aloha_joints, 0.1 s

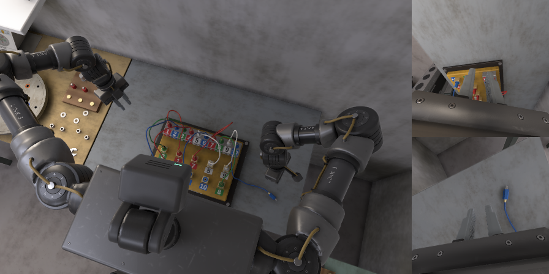R joints 83 20 -128 119 -74 -19 112, 352 -261 102, -5 -29 -96, -98 20 -1, 21. L joints 99 61 -124 109 -58 13 21, 414 380 197, -13 -28 -95, 91 -42 0, 21. Torso joints 894. Base. Camera 83 -101 1238, 27 13 -95, 31 -95 -4
[1.727, 1.072, -2.156, 1.900, -1.010, 0.224, 0.362, 0.19, 1.452, 0.356, -2.226, 2.085, -1.292, -0.335, 1.953, 0.19, 0.894, 0.000, 0.000, 0.000]

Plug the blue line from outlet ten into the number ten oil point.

[1.726, 1.072, -2.156, 1.900, -1.009, 0.223, 0.362, 0.19, 1.473, 0.254, -2.299, 2.017, -1.298, -0.199, 2.103, 0.19, 0.895, 0.000, 0.000, 0.000]
